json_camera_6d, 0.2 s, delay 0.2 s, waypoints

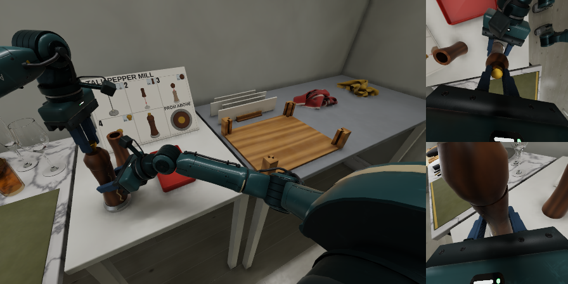R -304 113 540, -90 33 29, 4 -60 80, 45. L -301 4 457, 0 80 60, 1 60 -80, 24. Base. Camera 510, 0 -80 -60
{"right": {"position": [-0.304, 0.113, 0.540], "rotation": [-0.440, -0.726, -0.529, 0.036, -0.603, 0.797], "gripper": 0.045}, "left": {"position": [-0.301, 0.004, 0.457], "rotation": [1.000, -0.002, 0.009, 0.008, 0.603, -0.798], "gripper": 0.024}, "base": [0.000, 0.000, 0.000]}

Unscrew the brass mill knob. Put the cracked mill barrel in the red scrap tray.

{"right": {"position": [-0.304, 0.113, 0.541], "rotation": [-0.446, -0.724, -0.527, 0.037, -0.603, 0.797], "gripper": 0.036}, "left": {"position": [-0.300, 0.005, 0.457], "rotation": [0.611, -0.471, 0.636, 0.792, 0.366, -0.489], "gripper": 0.000}, "base": [0.000, 0.000, -0.001]}
